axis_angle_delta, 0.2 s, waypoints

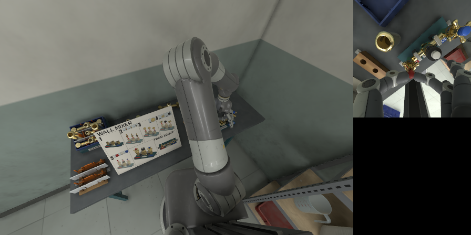R 473 -180 131, -9 -3 -100, -43 -90 6, 9, tips 0 -19 158, 30 95 176, 0 13 161, -30 95 176. Camera 13 147 820, 59 -8 -80, -13 -99 0

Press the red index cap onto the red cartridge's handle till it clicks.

position: -0.1 0.0 -0.5; gripper: 0.0; thumb: 0.0 1.7 -1.0; middle: 0.0 -2.8 -2.0; ring: 0.0 0.0 0.0
